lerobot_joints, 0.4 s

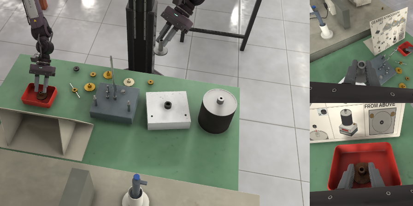R joints 46 68 -106 91 20 -21 -93, 509 -370 804, 76 4 -65, 4 -100 -1, 30. L joints 94 87 -75 135 -54 0 -73, 481 199 1209, 62 -45 -65, -59 -81 0, 17. Torso joints 817. Base. Camera 1376 308 2025, -59 -8 -80, -18 98 4
{"right_j1.pos": 45.8, "right_j2.pos": 67.7, "right_j3.pos": -105.6, "right_j4.pos": 90.6, "right_j5.pos": 19.8, "right_j6.pos": -20.8, "right_j7.pos": -93.1, "right_grip.pos": 27, "left_j1.pos": 93.9, "left_j2.pos": 86.8, "left_j3.pos": -75.3, "left_j4.pos": 134.8, "left_j5.pos": -54.4, "left_j6.pos": 0.4, "left_j7.pos": -73.3, "left_grip.pos": 15, "t1.pos": 816.8, "forward.pos": 0.0, "left.pos": 0.0, "turn_left.pos": 0.0}

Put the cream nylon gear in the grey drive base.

{"right_j1.pos": 46.6, "right_j2.pos": 76.9, "right_j3.pos": -105.9, "right_j4.pos": 105.8, "right_j5.pos": 19.7, "right_j6.pos": -21.1, "right_j7.pos": -101.4, "right_grip.pos": 27, "left_j1.pos": 93.9, "left_j2.pos": 86.8, "left_j3.pos": -75.3, "left_j4.pos": 134.6, "left_j5.pos": -54.4, "left_j6.pos": 0.5, "left_j7.pos": -73.4, "left_grip.pos": 0, "t1.pos": 816.8, "forward.pos": -0.1, "left.pos": -0.1, "turn_left.pos": 0.0}
